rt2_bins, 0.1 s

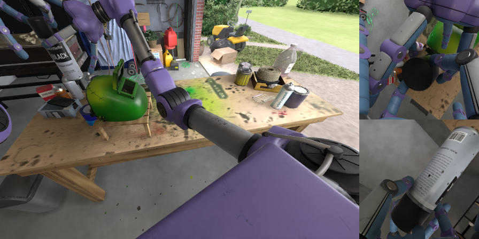R 795 49 482, 29 89 -35, -94 33 5, 60, tips 0 -28 186, 140 0 161, 1 52 188, -141 0 160. L 782 63 536, 42 -33 -85, -66 -75 -4, 59, tips 0 40 178, 127 0 172, 0 -39 179, -128 0 170. Camera 88 -42 630, 59 -37 -72, -53 -85 0

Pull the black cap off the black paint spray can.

0 128 128 128 128 128 128 196 128 128 128 128 128 128 128 128 128 128 128 128 128 128 131 128 128 128 197 128 128 128 127 128 129 128 128 128 130 128 129
